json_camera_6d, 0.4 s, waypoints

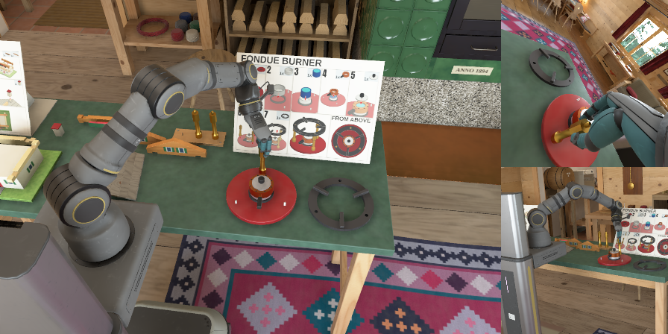R 35 -47 1160, 3 67 74, 36 68 -63, 13, tips 11 22 104, 13 56 106, 5 38 53. Base. Camera 936, -3 -67 -74
{"arm": {"position": [0.035, -0.047, 1.160], "rotation": [0.931, -0.289, 0.224, 0.364, 0.682, -0.634], "gripper": 0.013, "thumb": [0.011, 0.022, 0.104], "index": [0.013, 0.056, 0.106], "middle": [0.005, 0.038, 0.053]}, "base": [0.000, 0.000, 0.000]}

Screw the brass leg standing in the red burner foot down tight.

{"arm": {"position": [0.035, -0.048, 1.160], "rotation": [0.210, -0.730, 0.650, 0.977, 0.134, -0.164], "gripper": 0.013, "thumb": [0.011, 0.022, 0.104], "index": [0.013, 0.057, 0.106], "middle": [0.005, 0.037, 0.057]}, "base": [0.000, 0.000, 0.000]}
